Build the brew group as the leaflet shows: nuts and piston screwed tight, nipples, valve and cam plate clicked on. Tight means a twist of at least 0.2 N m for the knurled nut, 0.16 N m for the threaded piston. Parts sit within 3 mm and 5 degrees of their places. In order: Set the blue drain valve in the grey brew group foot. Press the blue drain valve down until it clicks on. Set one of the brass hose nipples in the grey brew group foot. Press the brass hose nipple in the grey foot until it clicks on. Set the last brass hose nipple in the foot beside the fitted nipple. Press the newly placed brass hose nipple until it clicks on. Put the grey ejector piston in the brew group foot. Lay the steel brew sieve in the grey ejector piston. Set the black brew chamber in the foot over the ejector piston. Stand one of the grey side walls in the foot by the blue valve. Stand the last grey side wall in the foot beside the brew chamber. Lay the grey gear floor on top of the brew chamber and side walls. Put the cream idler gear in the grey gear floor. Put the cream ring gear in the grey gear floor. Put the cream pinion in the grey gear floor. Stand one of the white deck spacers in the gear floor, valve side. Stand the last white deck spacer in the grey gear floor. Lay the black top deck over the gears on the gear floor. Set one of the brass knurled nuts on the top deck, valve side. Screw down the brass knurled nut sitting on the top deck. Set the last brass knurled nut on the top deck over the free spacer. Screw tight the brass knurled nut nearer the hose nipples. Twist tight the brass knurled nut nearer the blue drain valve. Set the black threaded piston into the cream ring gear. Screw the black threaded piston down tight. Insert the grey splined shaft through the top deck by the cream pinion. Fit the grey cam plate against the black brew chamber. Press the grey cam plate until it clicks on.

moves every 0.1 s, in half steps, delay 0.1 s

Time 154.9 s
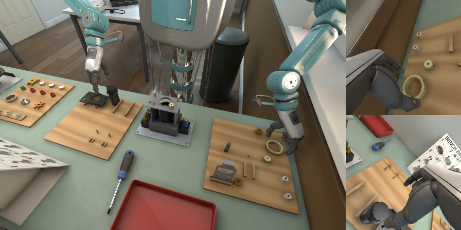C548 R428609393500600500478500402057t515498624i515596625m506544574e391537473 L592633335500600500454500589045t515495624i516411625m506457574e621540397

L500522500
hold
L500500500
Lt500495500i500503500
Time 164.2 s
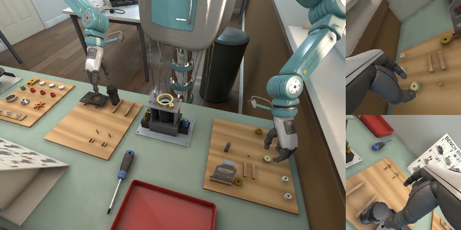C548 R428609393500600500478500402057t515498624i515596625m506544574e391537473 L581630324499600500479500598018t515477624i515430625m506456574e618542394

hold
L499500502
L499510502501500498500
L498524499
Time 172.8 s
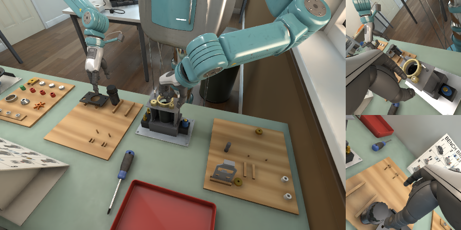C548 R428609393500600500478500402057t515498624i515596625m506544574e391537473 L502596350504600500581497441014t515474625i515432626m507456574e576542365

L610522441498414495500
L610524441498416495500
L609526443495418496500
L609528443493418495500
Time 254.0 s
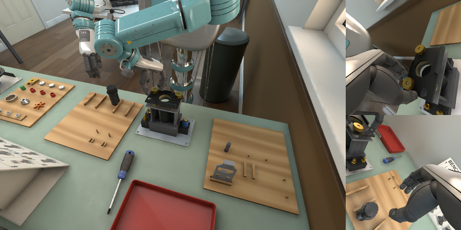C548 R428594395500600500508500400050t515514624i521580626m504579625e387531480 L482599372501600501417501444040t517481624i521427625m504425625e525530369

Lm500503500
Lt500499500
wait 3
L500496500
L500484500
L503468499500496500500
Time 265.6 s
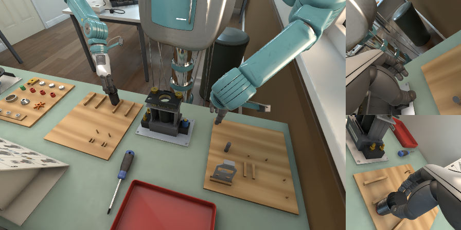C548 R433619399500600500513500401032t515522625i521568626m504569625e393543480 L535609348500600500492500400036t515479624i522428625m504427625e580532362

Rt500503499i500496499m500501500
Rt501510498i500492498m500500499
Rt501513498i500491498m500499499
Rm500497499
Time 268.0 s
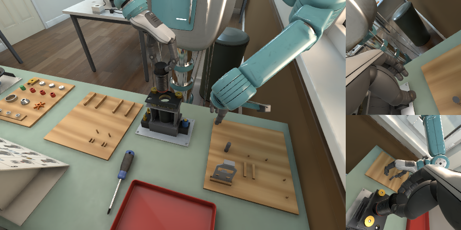C548 R492571365500600500588500453028t516524624i521565625m504569625e420521428 L535609348500600500492500400036t515479624i522428625m504427625e580532362

R501524498
hold
hold
hold
R502506505495500502500
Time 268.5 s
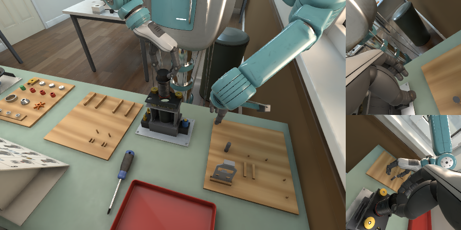C548 R492576364500600499589499454028t516524624i521565625m504569625e423524428 L535609348500600500492500400036t515479624i522428625m504427625e580532362

R504512510490500503500t500512497e487494506
R504516510490500503500e489498506
R502514505493500501500
R501512503
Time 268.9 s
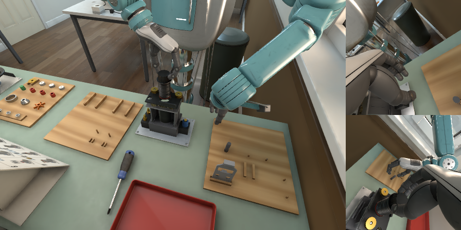C548 R493578366498600494589499454028t515524624i521565625m504569625e421524429 L535609348500600500492500400036t515479624i522428625m504427625e580532362

R500510500
R500506500
hold
hold
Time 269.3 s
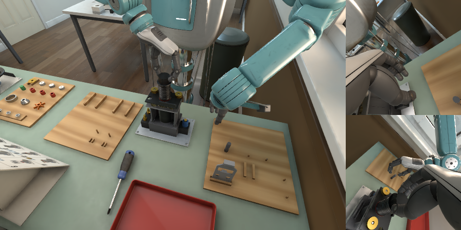C548 R493580366498600493589498454028t515524624i521565625m504569625e421525429 L535609348500600500492500400036t515479624i522428625m504427625e580531362

R500514500
R500530500
R500544500
R500548500
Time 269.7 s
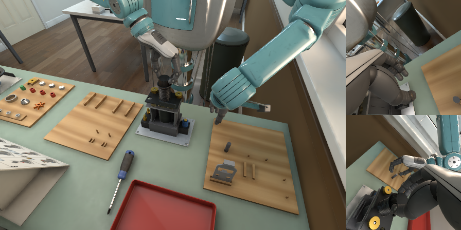C548 R493583366498600493589498454028t515524624i521565625m504569625e421527429 L535609348500600500492500400036t515479624i522428625m504427625e580531362

R501546503t499512498m501494498
R500536500
R500520500
Rt500512497i500494499
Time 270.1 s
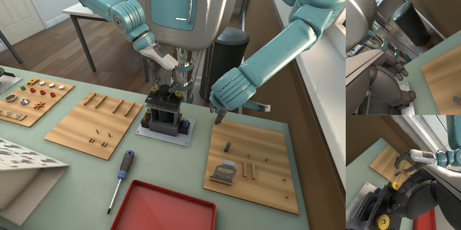C548 R493592366498600493589498454028t514524624i521564625m504569625e423532430 L535609348500600500492500400036t515479624i522428625m504427625e580531362

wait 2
Rt500505499i500498499m500496499
Rt500500501i500500499m500499500
Rt500499500i500501500m500501500
Rt500499500i500502500m500502500
Rt500498500i500502500m500502500
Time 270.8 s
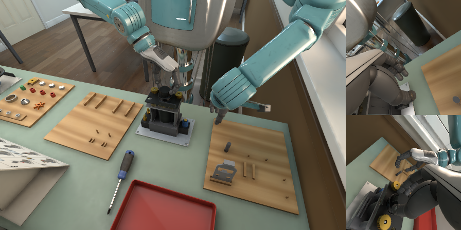C548 R493593366498600493589498454029t514524625i521564625m504571626e423533430 L535609348500600500492500400036t515479624i522428625m504427625e580531362

Rt500497500i500503500m500502500
Rt500492500i499512501m500508500
Rt500492500i500515501m500508500
Rt501494500i500510500m500505500
hold
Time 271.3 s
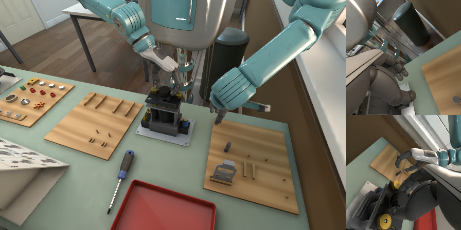C548 R493593366498600493589498454045t514517625i521575626m504578626e423533430 L535609348500600500492500400036t515479624i522428625m504427625e580531362

hold
hold
R502498496500500496500
R501496492499500487500
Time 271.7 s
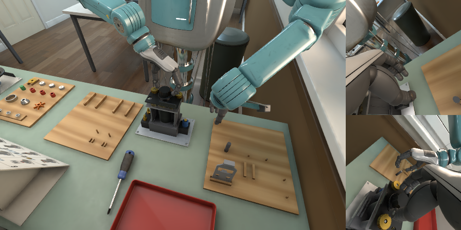C548 R493593366499600493589498454050t515515624i521579625m504580626e423533430 L535609348500600500492500400036t515479624i522428625m504427625e580531362

R501496487500500478500
R500496485499500476500
R511496494499498482500
R530498512499498491500
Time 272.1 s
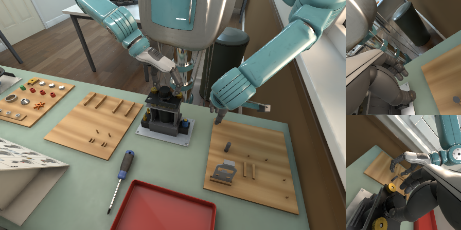C548 R494592364513599492587485454050t515514625i521579625m504580626e423537433 L535609348500600500492500400036t515479624i522428625m504427625e580531362

R547500512e513498490
R555502498e530494480
R544500472t500506499
R523500453t499507499
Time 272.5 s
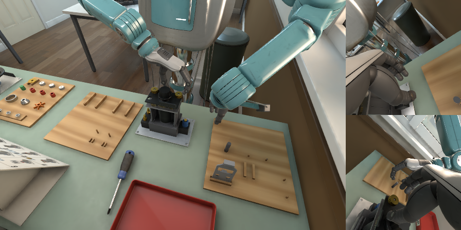C548 R503592364516598493587483455054t517511625i521579625m504580626e426538431 L535609349500600500492500400036t515479624i522428625m504427625e580532362

R494502450t497505499
R468504457t495502500
R451506478t494499500
R446506504t494495501
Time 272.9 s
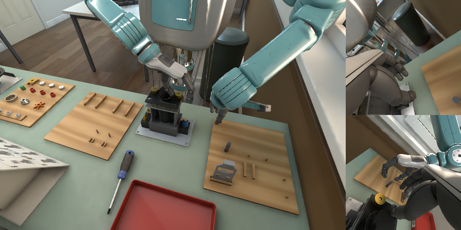C548 R501592355516598492587482455043t517522623i521579625m504580626e434538427 L535609348500600500492500400036t515479624i522428625m504427625e580532362

R456504528t497492501
R475504546t500490501
R502504553t503491501
R531502547t506494501e479494509
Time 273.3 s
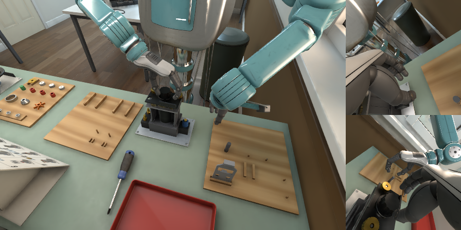C548 R494593361515598492587482455050t508514624i521579625m504580626e426539432 L535609348500600500492500400036t515479624i522428625m504427625e580532362

R548502526t508498501
R553500498t506503501
R542502472t504505500
R521502454t501506500
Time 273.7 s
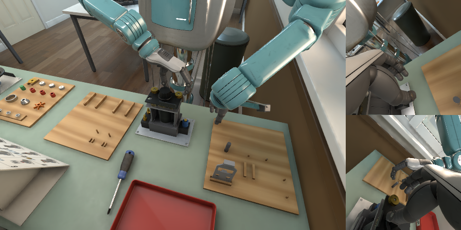C548 R503593364515598492587483455056t518508625i521579625m504580626e426538431 L535609349500600500492500400036t515479624i522428625m504427625e580532362

R494502452t498506500
R468502457t493504500
R450504475t491500500
R441506502t491495500
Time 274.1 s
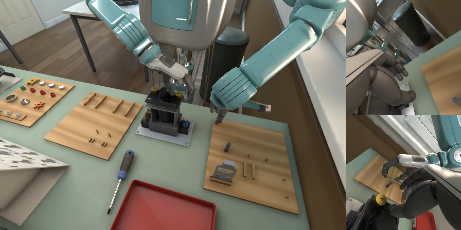C548 R502593355516598492587482455043t520521624i521579625m504580626e435538428 L535609348500600500492500400036t515479624i522428625m504427625e580532362

R450506527t494491500
R472506549t498489500e444500527
R492504546t502490500
R501502529t505493500
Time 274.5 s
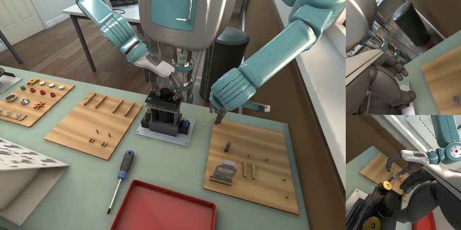C548 R494594362515598492588483455052t509513624i521579625m504580626e424539432 L535609348500600500492500400036t515479624i522428625m504427625e580532362

Rt505497500
Rt505500501
Rt503503500
Rt501504500
R504500502
